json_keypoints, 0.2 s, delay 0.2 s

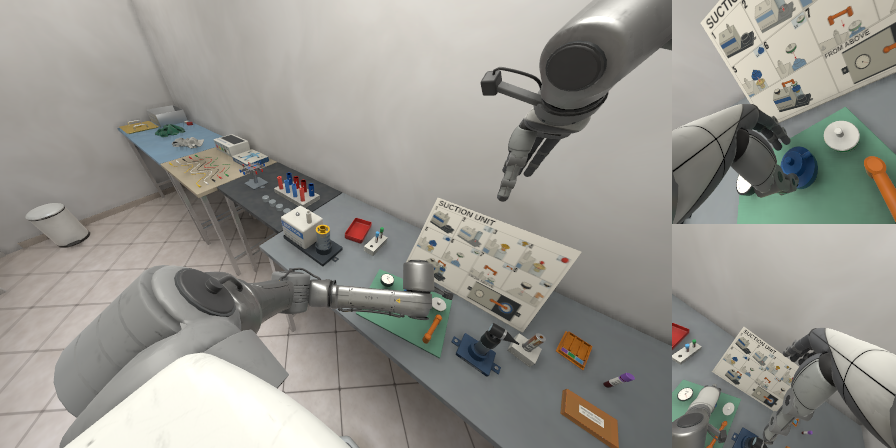R 618 55 530, 0 0 -100, 100 0 0, 104, tips 9 -10 133, 25 112 135, 7 113 135, -11 113 131. L 639 139 55, 0 0 -100, -96 -28 0, 46, tips 14 -20 134, 26 -82 135, 7 -82 135, -11 -43 71. Base. Camera 121 56 742, 58 49 -65, 65 -76 0
{"right": {"points": [618.6, 55.5, 649.8, 556.6, 55.3, 529.9, 680.3, 55.3, 529.7], "thumb": [8.8, -9.9, 133.1], "index": [24.9, 112.2, 134.9], "middle": [6.5, 112.7, 135.3], "ring": [-11.4, 113.1, 131.4]}, "left": {"points": [639.1, 139.5, 175.4, 606.8, 130.3, 55.5, 670.4, 148.6, 55.2], "thumb": [13.6, -20.1, 133.9], "index": [25.9, -82.4, 135.3], "middle": [7.0, -82.5, 135.4], "ring": [-11.1, -43.0, 71.0]}, "base": [0.0, 0.0, 0.000]}

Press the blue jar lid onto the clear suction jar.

{"right": {"points": [618.5, 55.9, 649.9, 556.4, 55.6, 530.0, 680.1, 55.6, 529.8]}, "left": {"points": [638.8, 139.2, 160.7, 612.2, 131.5, 40.8, 664.8, 146.7, 40.6], "thumb": [14.9, -24.8, 133.9], "index": [25.9, -74.6, 135.3], "middle": [6.9, -74.5, 135.4], "ring": [-11.1, -43.3, 70.4]}, "base": [0.0, 0.1, 0.000]}
